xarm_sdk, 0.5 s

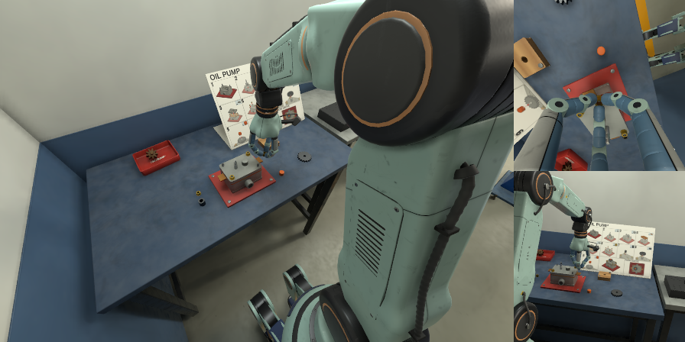R 414 -103 123, 1 0 -100, -57 82 0, 9, tips 0 -13 146, 10 6 146, -11 6 146. Camera 47 168 554, 55 -36 -76, -55 -84 0
arm.set_servo_cartesian([414.2, -102.9, 122.6, -179.8, 0.5, -145.1])
arm.set_gripper_position(51)
arm.move_thumb(0.0, -12.7, 145.6)
arm.move_index(10.4, 5.8, 145.6)
arm.move_middle(-10.7, 5.8, 145.8)

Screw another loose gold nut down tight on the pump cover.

arm.set_servo_cartesian([408.5, -73.1, 113.9, -180.0, 0.7, -113.6])
arm.set_gripper_position(0)
arm.move_thumb(0.0, -7.6, 143.4)
arm.move_index(3.2, 1.8, 142.0)
arm.move_middle(-3.4, 2.2, 142.1)
